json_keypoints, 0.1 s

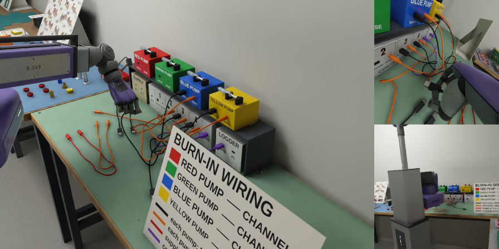R 470 299 883, 11 7 -99, 42 -91 -2, 0, tips 19 35 104, 19 59 104, 7 33 70, -8 28 63, -17 31 56. Base. Camera 443 -879 1530, 16 84 -51, 98 -19 -1
{"arm": {"points": [456.7, 290.4, 1001.9, 466.1, 308.2, 883.2, 474.5, 290.1, 882.9], "thumb": [18.7, 34.9, 104.3], "index": [18.9, 59.4, 103.6], "middle": [6.7, 32.6, 69.7], "ring": [-7.6, 28.4, 63.5], "little": [-16.8, 30.8, 55.9]}, "base": [0.0, 0.0, 0.000]}

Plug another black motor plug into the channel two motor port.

{"arm": {"points": [461.3, 318.7, 984.3, 482.4, 347.3, 869.2, 492.1, 329.8, 868.4], "thumb": [21.7, 55.0, 90.3], "index": [22.7, 41.7, 91.8], "middle": [6.6, 32.7, 69.0], "ring": [-7.9, 28.5, 62.2], "little": [-16.0, 30.7, 57.0]}}
